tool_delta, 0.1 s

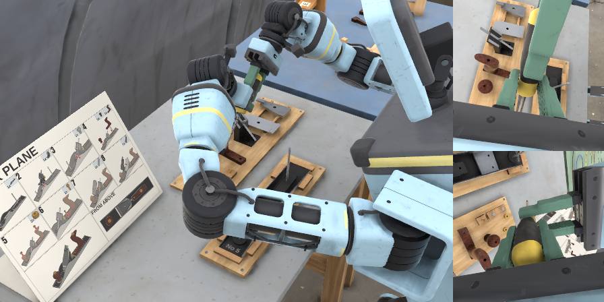R 53 763 1157, -41 68 -61, -40 -73 -55, 30. L 39 782 1137, 37 75 55, 83 -1 -55, 27. Base. Camera 1025, 0 63 78, 100 0 0

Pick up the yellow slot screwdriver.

R500501499500500500470 L500500500500500500473 B500500500
